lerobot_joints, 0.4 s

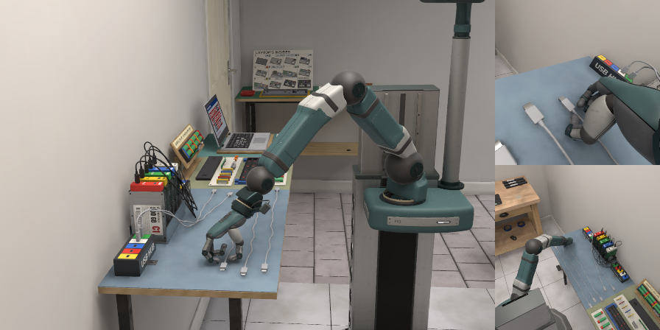R joints 57 34 100 7 23, 426 -514 0, 23 6 -97, 26 -97 0, 10, tips 17 29 106, 18 65 108, 6 44 74. Torso joints 494. Base. Camera 1790 -327 681, -95 -8 -29, -8 100 -2
{"j1.pos": 57.0, "j2.pos": 34.1, "j3.pos": 99.8, "j4.pos": 7.0, "j5.pos": 22.6, "grip.pos": 11, "thumb_x.pos": 17.4, "thumb_y.pos": 29.1, "thumb_z.pos": 106.1, "index_x.pos": 17.8, "index_y.pos": 64.9, "index_z.pos": 107.6, "middle_x.pos": 6.4, "middle_y.pos": 43.5, "middle_z.pos": 73.9, "t1.pos": 494.1, "forward.pos": 0.0, "left.pos": 0.0, "turn_left.pos": 0.0}

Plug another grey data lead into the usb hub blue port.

{"j1.pos": 57.0, "j2.pos": 34.7, "j3.pos": 99.9, "j4.pos": 6.2, "j5.pos": 22.6, "grip.pos": 4, "thumb_x.pos": 17.4, "thumb_y.pos": 33.2, "thumb_z.pos": 105.8, "index_x.pos": 17.8, "index_y.pos": 60.0, "index_z.pos": 107.6, "middle_x.pos": 5.6, "middle_y.pos": 43.6, "middle_z.pos": 74.1, "t1.pos": 494.1, "forward.pos": 0.1, "left.pos": 0.0, "turn_left.pos": 0.0}
